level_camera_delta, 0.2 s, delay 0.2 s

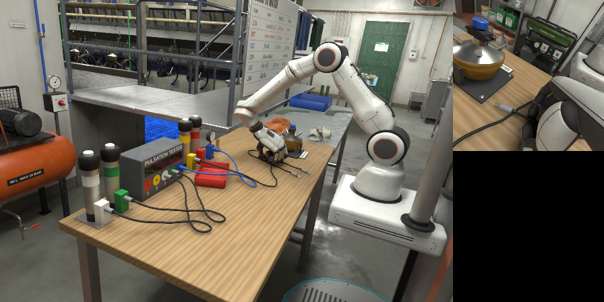R 254 534 1327, 6 97 24, 96 1 -30, 9, tips 24 45 154, 25 89 156, 9 61 105, -14 57 94, -31 55 85. Base. Camera 531, 3 35 94, 100 -8 0

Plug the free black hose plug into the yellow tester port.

R500502500500500500491t503517492i503483492m500500495r500500496l501501496 B500500500
